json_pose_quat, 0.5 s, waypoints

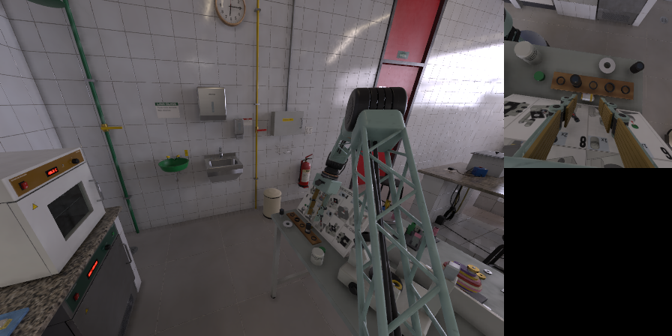R 739 -437 91, 0 27 -96, 100 1 0, 57. Base. Camera 68 180 713, 88 -30 -37, -32 -95 0
{"arm": {"position": [0.739, -0.437, 0.091], "rotation": [0.099, -0.698, -0.703, -0.096], "gripper": 0.057}, "base": [0.000, 0.000, 0.000]}

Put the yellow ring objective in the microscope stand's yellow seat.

{"arm": {"position": [0.738, -0.425, 0.033], "rotation": [0.104, -0.700, -0.699, -0.103]}}
